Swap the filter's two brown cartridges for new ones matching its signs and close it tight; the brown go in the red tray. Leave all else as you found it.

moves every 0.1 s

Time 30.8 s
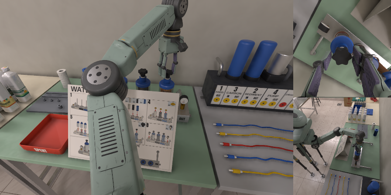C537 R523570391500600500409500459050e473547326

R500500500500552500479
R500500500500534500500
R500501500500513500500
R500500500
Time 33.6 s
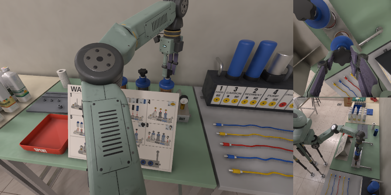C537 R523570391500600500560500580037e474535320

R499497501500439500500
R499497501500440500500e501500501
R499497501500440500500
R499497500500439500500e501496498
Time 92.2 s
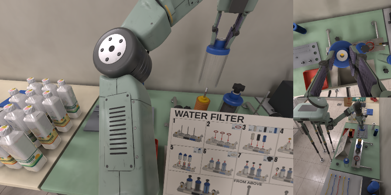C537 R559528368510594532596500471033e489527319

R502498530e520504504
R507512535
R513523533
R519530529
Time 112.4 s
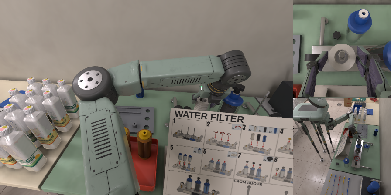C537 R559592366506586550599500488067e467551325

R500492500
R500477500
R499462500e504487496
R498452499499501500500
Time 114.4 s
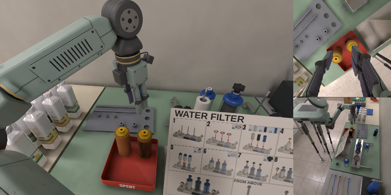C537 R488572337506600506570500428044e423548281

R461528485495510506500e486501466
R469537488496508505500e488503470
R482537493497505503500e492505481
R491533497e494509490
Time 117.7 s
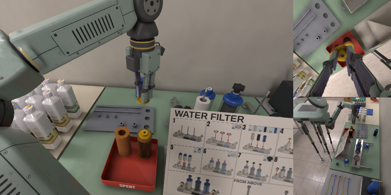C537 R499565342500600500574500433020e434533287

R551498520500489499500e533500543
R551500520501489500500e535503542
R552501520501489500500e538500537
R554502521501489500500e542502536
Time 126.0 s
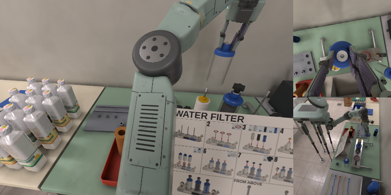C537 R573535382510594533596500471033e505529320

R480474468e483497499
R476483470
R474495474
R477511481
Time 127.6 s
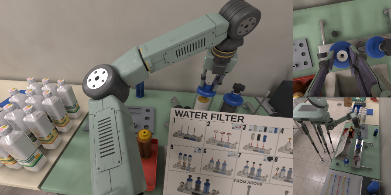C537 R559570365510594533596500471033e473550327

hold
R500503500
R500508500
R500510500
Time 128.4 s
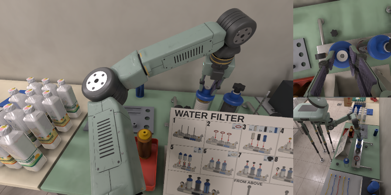C537 R559575365510594533596500471033e472552328

R500510500
hold
hold
hold
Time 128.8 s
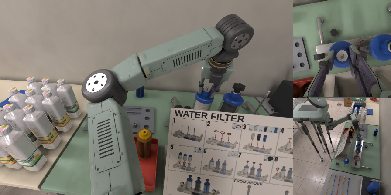C537 R559578365510594533596500471033e471554328

R500500500500500500511
hold
hold
hold
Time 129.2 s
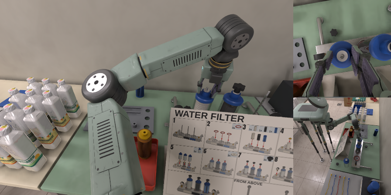C537 R559578365510594533596500471044e471554328

R500498500
R500484500
R499471502499499500500
R499471508497496500500
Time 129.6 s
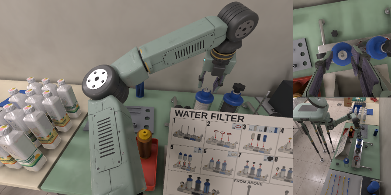C537 R559570366510594532596500472044e472550327

R498481516494493501512
R498502527491489501500
R497521534489486501500
R497535537487484501500
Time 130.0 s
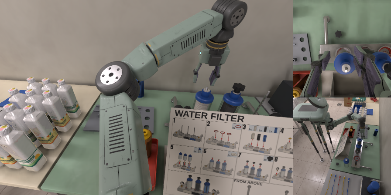C537 R558573378504598519599498489056e481549329

R497540536488485501500e521511508
R497544533490486501500e520512508
R497546528492488501500
R498551522494490501500
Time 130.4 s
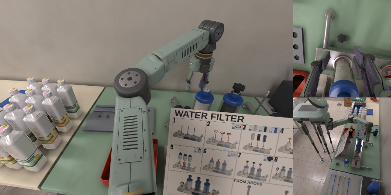C537 R557592391500600503600499509056e490555333

R499555517495493500500
R499554510498496500500
R500553504499498500500
R500543501
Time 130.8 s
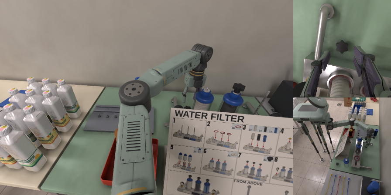C537 R556614395500600499599500515056e491566335

R500532500
R499517500
hold
hold
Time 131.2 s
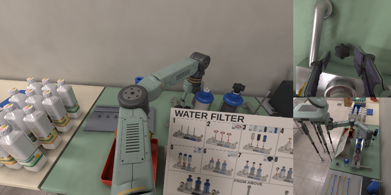C537 R556621395500600500599500515056e489571336

hold
hold
R500508500
R501516499
R500520499500499500500
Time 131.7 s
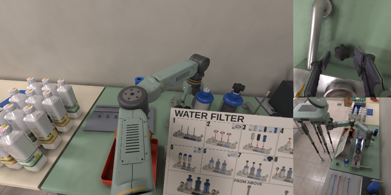C537 R556624395500600500599500515056e489572336

R500517500500499500473
R500510500
hold
hold
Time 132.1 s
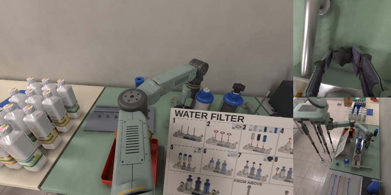C537 R556629395500600500599500516042e488575336

hold
hold
hold
hold
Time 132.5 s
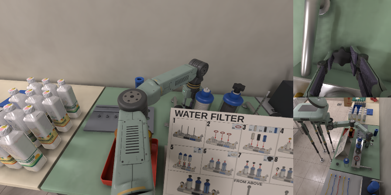C537 R556629395500600500599500516037e488575336

R500497500
R500485500
R500470500
R500457500
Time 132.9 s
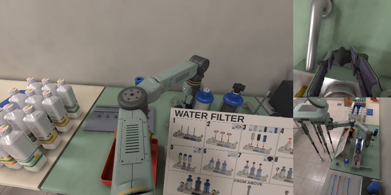C537 R556622395500600500599500516037e489571336

R501451499500499500500
R501449496500495500500
R500449493500489500500
R501449489500482500500
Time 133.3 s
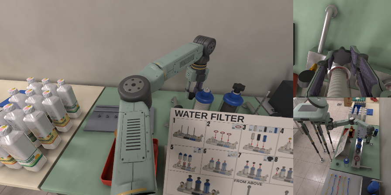C537 R556600393500600500597500524037e491560334

R502451485500476500500
R502454481500468501500
R503455476500462500500e499478492
R503458472500455500500
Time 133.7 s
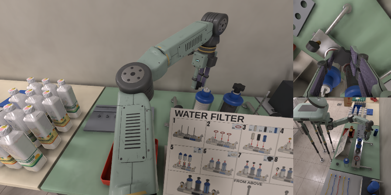C537 R557580385500600501577500564037e491549331

R503460470499451500500
R503462469499450500500
R503466470499451500500
R503477475499458500500
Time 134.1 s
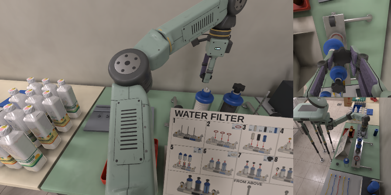C537 R559564372500600501516499599037e490539326

R502490480499466500500
R501506488500479500500
R500516494500489500500
R501513498499496500500
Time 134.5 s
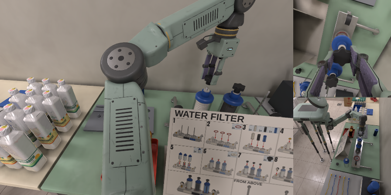C537 R560564366500600501481499598037e487536324

R500505500
hold
hold
R500504501501500499500
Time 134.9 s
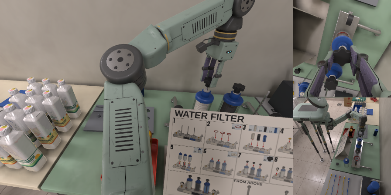C537 R560566366500600500480500598037e486537324

R500508501
R499511501
R500510500500504500500
R500506500500523500500
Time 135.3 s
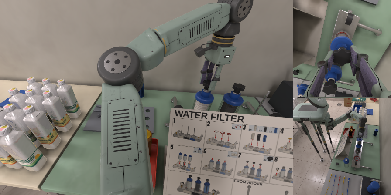C537 R559570366500600501482500598037e484539325

R500502501500544500500e502513507
R500501501500554500500
R500501501500557500500
R500501500500557500500
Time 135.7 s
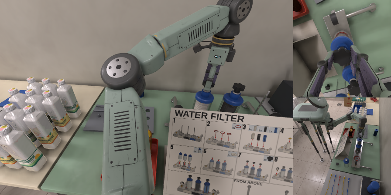C537 R559570366500600500553500585037e485543328

R500501500500556500500
R500501501500557500500e500501501
R500501501500558500500
R500501501501556500500
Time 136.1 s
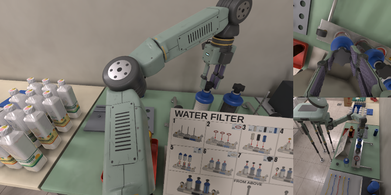C537 R560570366500600500599500516037e486546329

R500501500501556500500e500498499
R500501500500557500500
R500501500500557500500
R500501500501557500500e498497499
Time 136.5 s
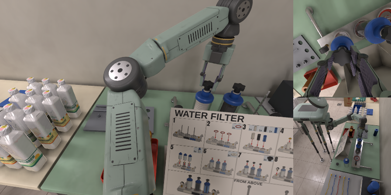C537 R559570366500600500578500438037e486546329

R500501500501557500500
R500501500500557500500e500501501
R500501500500557500500e499497499
R500501500500557500500
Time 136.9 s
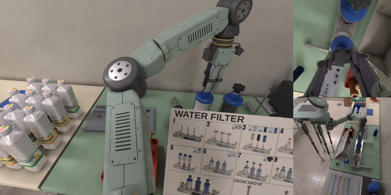C537 R559570366500600500504500400037e486545328

R500501500500556500500
R500501500500558500500e499499499
R500501500500557500500
R500501500500557500500e499502500
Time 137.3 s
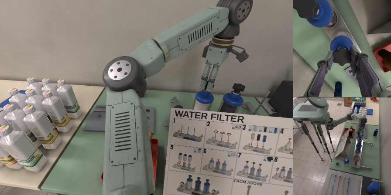C537 R559570366500600500429500430037e486546329

R500501500500557500500e498497498
R500501500500558500500
R500501500500558500500
R500501500500557500500e498499499
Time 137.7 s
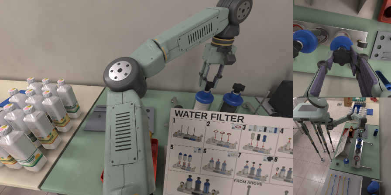C537 R559570366500600500400500507037e486546329

R500501500500557500500
R500501500500557500500
R500501500500553500513
R500501500500534500500
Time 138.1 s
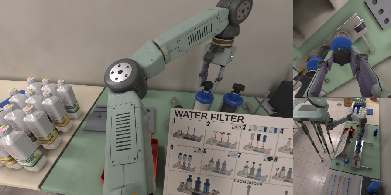C537 R559570366500600500437500578037e486547330

R500501500500513500500
R500500500
hold
hold
hold
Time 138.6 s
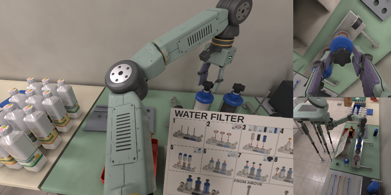C537 R559571366500600500447500585050e486548330

hold
R500500500500475500500
R500499500500451500500
R500499500500441500500
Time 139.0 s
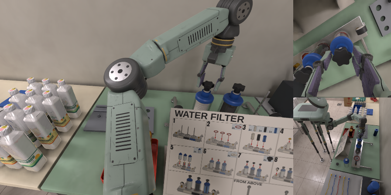C537 R559570366500600500415500552050e486547329

R500499499500441500500
R500500500500440499500e496486493
R500500500500441499500
R500500500500441500500
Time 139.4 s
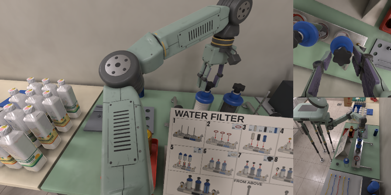C537 R560570366500600500406500467050e485541326

R500500500500442500500
R499500500500440500500
R500500500500440500500e499493496
R500500500500440500500e500497498
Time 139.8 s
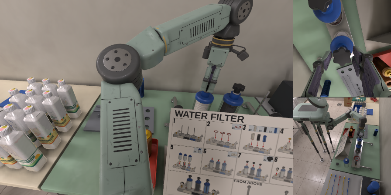C537 R560570366500600500466500406050e484537324

R500500500500441499500e499498499
R500500500500441499500e499500500
R500500500500441500500e500500500
R500500500500441500500e500502501
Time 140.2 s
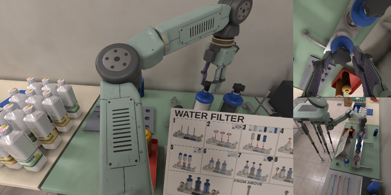C537 R559570366500600500551500414050e484536324

R500500500500440500500
R500500500500440500500e500500500
R500500500500441500500
R500500500500441500500e500503502
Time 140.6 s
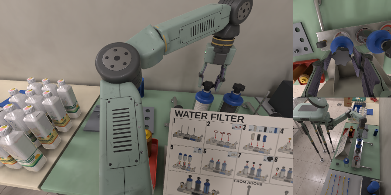C537 R559571366500600500599500484050e484535323

R499500500500440500500
R500500500500440500500e500502501
R500500500500440500500e500500500
R501500500500441499500e500503501
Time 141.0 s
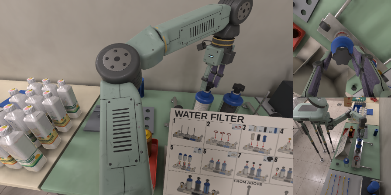C537 R560571366500600500575500566050e484536324

R500500500500443500479e500501500
R500500500500464500500
R500500500500487500500
hold
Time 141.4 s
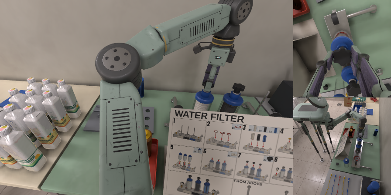C537 R560570366500600501540499592038e484536323

hold
hold
hold
hold
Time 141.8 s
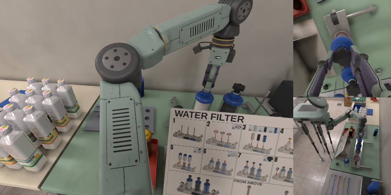C537 R560570366500600501540499591037e484536323

R500500500500504500500
R500500500500525500490
R500500500500547500500
R500500500500559500500
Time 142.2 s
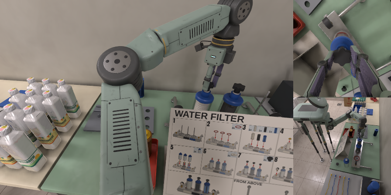C537 R560570366500600500577500564037e484538325

R500500500500561500500
R500500500500561500500
R500500500500560500500
R500500500500561500500
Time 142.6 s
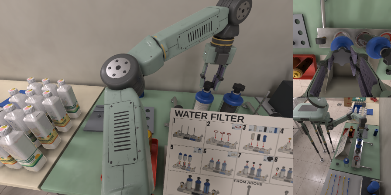C537 R559570366500600500598500479037e485543327

R500500500500560500500
R500500500500560500500e501502501
R500500500501560500500
R500500500501562500500e500500500
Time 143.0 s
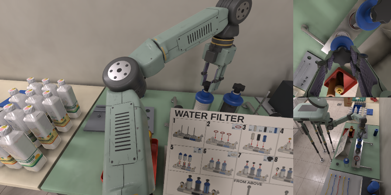C537 R559570366500600500545500411037e485546329

R500500500501560500500e500497499
R500500500501561500500
R500500500501560500500e500501501
R500500500501562500500e499498499
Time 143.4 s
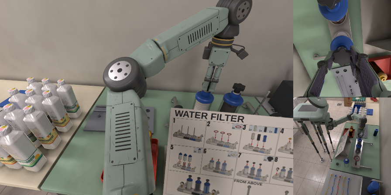C537 R559570366500600500458500409037e486546329

R500500500501561500500
R500500500501560500500e499500500
R500500500501561500500e498498499
R500500500501561500500
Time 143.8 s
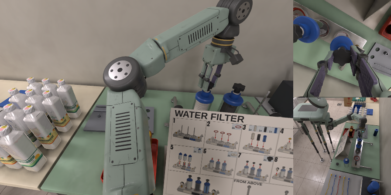C537 R559571366500600500403500476037e486545329

R500500499500561499500e498499499
R500500499500561499500
R500500499500556499500
R500500499500536499500
